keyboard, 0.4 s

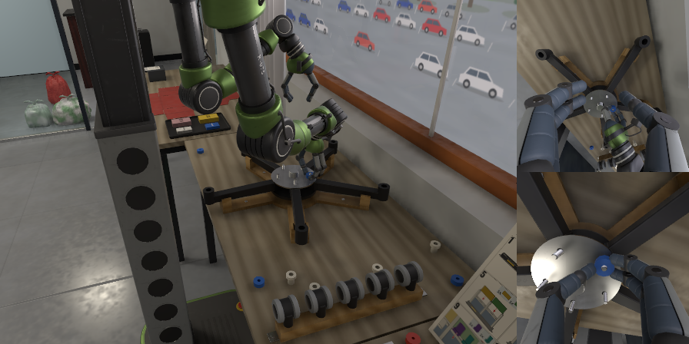R 150 645 1094, 0 100 0, 63 0 -78, 17, tips 0 -17 143, 12 17 145, -12 16 145. L 130 449 1283, 0 100 0, 98 0 -21, 47, tips 0 32 146, 12 -31 146, -12 -32 146. Base. Camera 740, -2 50 86, 100 3 0

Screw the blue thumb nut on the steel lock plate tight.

R> r1 w1 e18 x15 thumb 0 2 -1 index 0 -3 -1 middle 0 -2 -1
